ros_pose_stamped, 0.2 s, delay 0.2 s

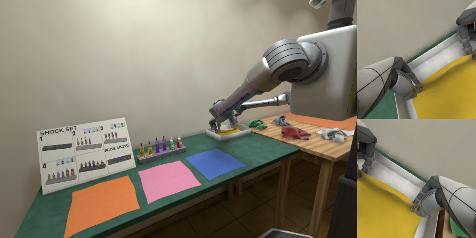R 722 -210 35, -26 9 -96, 96 -1 -26, 0, tips 17 40 134, 19 54 134, 7 48 67, -11 46 60. L 724 -36 36, -27 -9 -96, -96 1 27, 0, tips 17 -42 133, 18 -58 133, 7 -49 67, -11 -46 60. Base. Camera -236 790 482, 87 -43 -25, -46 -89 -6
right_pose: {position: {x: 0.7219, y: -0.2104, z: 0.0352}, orientation: {x: -0.708, y: -0.692, z: 0.063, w: 0.125}}
right_gripper: {position: 0.0000}
right_thumb: {thumb_x: 0.0168, thumb_y: 0.0399, thumb_z: 0.1341}
right_index: {index_x: 0.0186, index_y: 0.0540, index_z: 0.1340}
right_middle: {middle_x: 0.0066, middle_y: 0.0482, middle_z: 0.0672}
right_ring: {ring_x: -0.0107, ring_y: 0.0462, ring_z: 0.0603}
left_pose: {position: {x: 0.7240, y: -0.0356, z: 0.0355}, orientation: {x: 0.700, y: -0.700, z: -0.064, w: 0.126}}
left_gripper: {position: 0.0000}
left_thumb: {thumb_x: 0.0172, thumb_y: -0.0418, thumb_z: 0.1326}
left_index: {index_x: 0.0184, index_y: -0.0576, index_z: 0.1333}
left_middle: {middle_x: 0.0068, middle_y: -0.0488, middle_z: 0.0672}
left_ring: {ring_x: -0.0109, ring_y: -0.0462, ring_z: 0.0600}
base: {forward: 0.0000, left: 0.0000, turn_left: 0.000}

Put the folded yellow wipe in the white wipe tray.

right_pose: {position: {x: 0.7332, y: -0.2110, z: 0.0231}, orientation: {x: -0.709, y: -0.691, z: 0.062, w: 0.122}}
right_thumb: {thumb_x: 0.0208, thumb_y: 0.0747, thumb_z: 0.1169}
right_index: {index_x: 0.0247, index_y: 0.0258, index_z: 0.1177}
right_middle: {middle_x: 0.0065, middle_y: 0.0483, middle_z: 0.0677}
right_ring: {ring_x: -0.0107, ring_y: 0.0458, ring_z: 0.0609}
left_pose: {position: {x: 0.7355, y: -0.0353, z: 0.0243}, orientation: {x: 0.701, y: -0.699, z: -0.061, w: 0.124}}
left_thumb: {thumb_x: 0.0202, thumb_y: -0.0703, thumb_z: 0.1192}
left_index: {index_x: 0.0231, index_y: -0.0313, index_z: 0.1189}
left_middle: {middle_x: 0.0067, middle_y: -0.0481, middle_z: 0.0680}
left_ring: {ring_x: -0.0109, ring_y: -0.0454, ring_z: 0.0606}
